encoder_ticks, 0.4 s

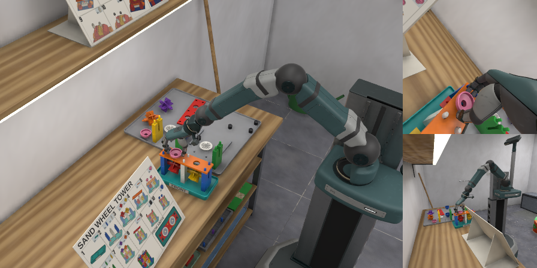R joints 74 46 89 7 -1, 258 -629 148, -1 0 -100, 30 -96 0, 44, tips 16 16 124, 21 75 125, 4 75 125. Torso joints 674. Base. Camera 1226 146 1332, -62 -42 -66, -58 81 3
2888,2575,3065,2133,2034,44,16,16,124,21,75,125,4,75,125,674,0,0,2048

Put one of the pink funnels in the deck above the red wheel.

2888,2575,3065,2133,2034,51,16,11,124,21,79,125,4,80,125,674,0,0,2048
